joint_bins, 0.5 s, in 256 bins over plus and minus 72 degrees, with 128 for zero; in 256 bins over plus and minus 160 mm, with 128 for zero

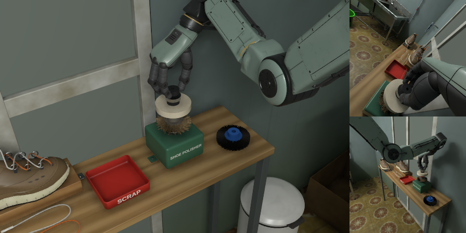R joints 11 31 75 39 -107 -87, 639 13 223, 1 0 -100, 5 100 0, 27, tips 21 32 149, 31 78 150, 8 79 149, -14 51 67. Torso joints 787. Camera -111 525 827, 65 -45 -61, -58 -82 -2

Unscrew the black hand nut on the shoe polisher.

129 118 145 126 140 155 67 129 115 131 129 135 130 128 135 130 128 128 128 128
